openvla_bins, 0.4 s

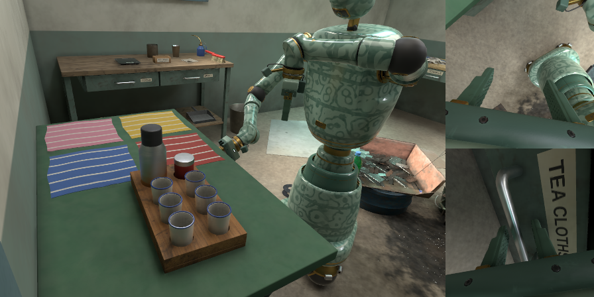R -48 60 1226, -79 58 -19, -37 -70 -61, 35. L 215 -121 978, -6 88 46, 27 -43 86, 76. Base. Camera 1297, 6 -89 -45

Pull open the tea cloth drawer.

128 127 128 128 128 129 0 128 128 128 128 128 128 176 128 128 128
